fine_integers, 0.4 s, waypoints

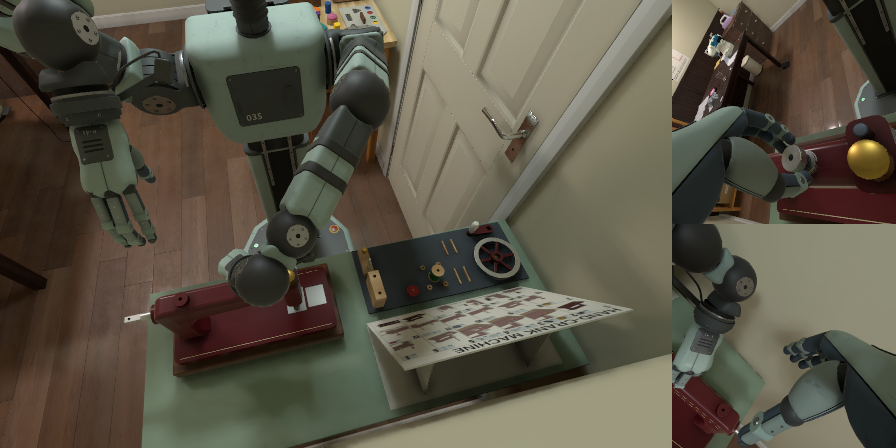R 437 -187 478, 0 0 -100, 100 0 0, 81, tips 13 -10 103, 18 89 104, 3 90 105, -11 90 102. L 466 -102 250, 0 1 -100, 83 56 0, 31, tips 12 -18 104, 20 -62 105, 5 -61 105, -8 -34 54. Base. Camera 750 -7 849, -52 13 -85, 24 97 0
43747,-18663,47808,-22193,-22202,3,8060,1253,-1034,10329,1775,8898,10428,330,8962,10528,-1055,8989,10218,46628,-10172,24956,-14662,-27709,-81,3132,1249,-1758,10402,2011,-6156,10487,547,-6145,10520,-803,-3360,5429,0,0,0

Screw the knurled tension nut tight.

43754,-18594,47818,-22196,-22204,22,8060,1251,-1032,10330,1776,8896,10428,329,8961,10529,-1056,8988,10219,46612,-10074,25055,-6744,-30678,-190,3211,1267,-1820,10403,2008,-6163,10484,550,-6133,10524,-805,-3334,5555,-14,-7,1
